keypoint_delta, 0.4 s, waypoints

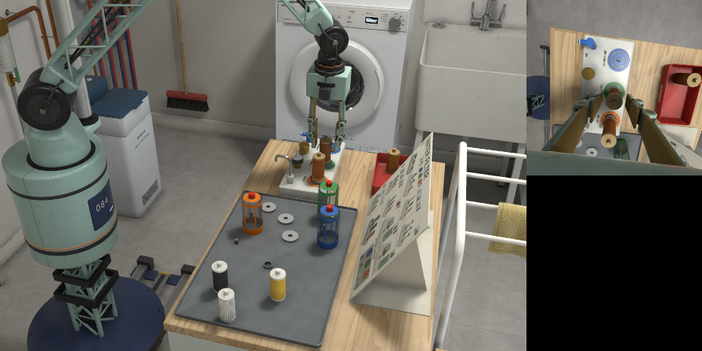R 182 908 1555, 0 100 0, 96 0 -30, 59. Base. Camera 1035, -1 55 83, 100 2 0

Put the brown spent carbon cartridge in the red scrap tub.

R500500500530501491470501509 B500500500
